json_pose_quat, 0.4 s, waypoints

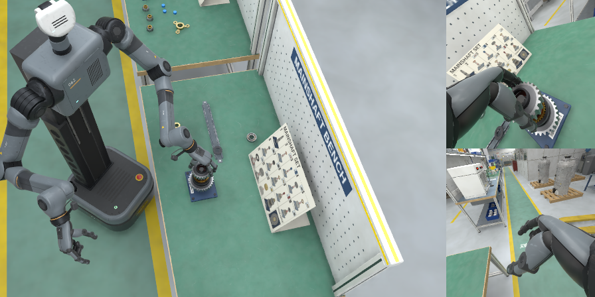R 516 -501 403, 62 25 -74, 29 -95 -8, 48, tips 17 2 124, 28 90 125, 6 44 75, -13 40 66. L 625 74 173, 5 -7 -100, -97 -25 -3, 86, tips 17 8 124, 28 -96 126, 6 -94 126, -14 -43 56. Base. Camera 1061 -663 1922, -21 44 -87, 85 52 6
{"right": {"position": [0.516, -0.501, 0.403], "rotation": [0.090, -0.925, -0.125, -0.346], "gripper": 0.048, "thumb": [0.017, 0.002, 0.124], "index": [0.028, 0.090, 0.125], "middle": [0.006, 0.044, 0.075], "ring": [-0.013, 0.040, 0.066]}, "left": {"position": [0.625, 0.074, 0.173], "rotation": [0.014, 0.790, -0.612, 0.040], "gripper": 0.086, "thumb": [0.017, 0.008, 0.124], "index": [0.028, -0.096, 0.126], "middle": [0.006, -0.094, 0.126], "ring": [-0.014, -0.043, 0.056]}, "base": [0.000, 0.000, 0.000]}

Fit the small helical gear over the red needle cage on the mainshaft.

{"right": {"position": [0.514, -0.503, 0.403], "rotation": [0.090, -0.925, -0.125, -0.347], "thumb": [0.017, 0.003, 0.124], "index": [0.027, 0.091, 0.125], "ring": [-0.013, 0.041, 0.066]}, "left": {"position": [0.625, 0.074, 0.149], "rotation": [0.027, 0.791, -0.610, 0.044], "gripper": 0.071, "thumb": [0.019, -0.027, 0.127], "index": [0.027, -0.081, 0.128], "middle": [0.005, -0.072, 0.123], "ring": [-0.013, -0.043, 0.056]}}
